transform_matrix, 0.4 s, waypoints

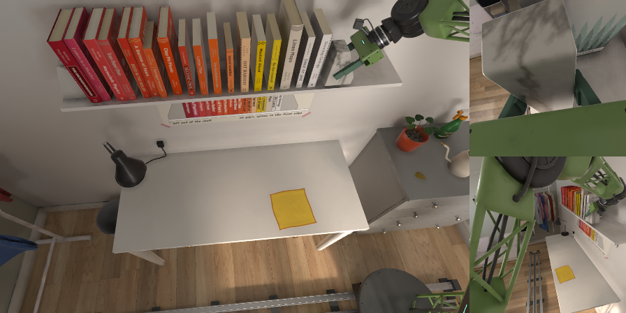R 968 -99 1490, 48 51 -71, 73 -69 0, 60. Base. Camera 759 619 2093, 34 -37 -87, -75 -66 -2
matrix: 0.490 0.726 0.482 0.968 0.514 -0.687 0.513 -0.099 0.704 -0.004 -0.710 1.490; gripper: 0.060
base: 0.000 0.000 0.000

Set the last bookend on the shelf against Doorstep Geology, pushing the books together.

matrix: 0.487 0.724 0.488 1.011 0.511 -0.690 0.513 -0.139 0.708 0.000 -0.706 1.476; gripper: 0.049
